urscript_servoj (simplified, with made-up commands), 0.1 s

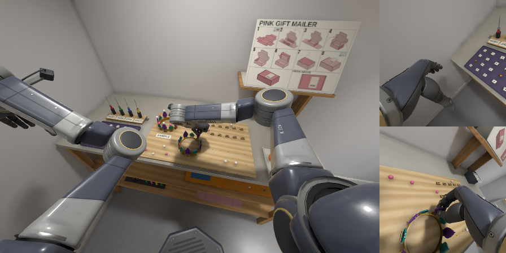R joints 19 91 -105 81 60 -99 127, 553 -170 88, 4 -5 -100, 44 -90 6, 0, tips 15 39 124, 24 53 125, 6 53 125, -10 43 56, -22 41 51. L joints -17 82 51 87 -70 -91 -10, 535 404 279, 0 0 -100, -64 -77 0, 96, tips 15 12 123, 21 -106 124, 4 -106 125, -13 -107 122, -28 -104 102. Torso joints 585. Base. Camera 114 -19 598, 68 -16 -71, -23 -97 0
right: servoj([0.3386, 1.5932, -1.8373, 1.4209, 1.0536, -1.7291, 2.2230])
right: rq_move(255)
right: set_thumb([0.015, 0.039, 0.124])
right: set_index([0.024, 0.053, 0.125])
right: set_middle([0.006, 0.053, 0.125])
right: set_ring([-0.010, 0.043, 0.056])
right: set_little([-0.022, 0.041, 0.051])
left: servoj([-0.2962, 1.4277, 0.8901, 1.5207, -1.2159, -1.5957, -0.1790])
left: rq_move(0)
left: set_thumb([0.015, 0.012, 0.123])
left: set_index([0.021, -0.106, 0.124])
left: set_middle([0.004, -0.106, 0.125])
left: set_ring([-0.013, -0.107, 0.122])
left: set_little([-0.028, -0.104, 0.102])
set_torso([0.585])
set_base([0.000, 0.000, 0.0000])

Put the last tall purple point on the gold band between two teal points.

right: servoj([0.3409, 1.5943, -1.8365, 1.4222, 1.0535, -1.7264, 2.2197])
right: set_thumb([0.017, 0.054, 0.118])
right: set_index([0.022, 0.045, 0.122])
right: set_middle([0.006, 0.046, 0.121])
right: set_little([-0.021, 0.041, 0.052])
left: servoj([-0.2955, 1.4284, 0.8902, 1.5191, -1.2163, -1.5960, -0.1786])
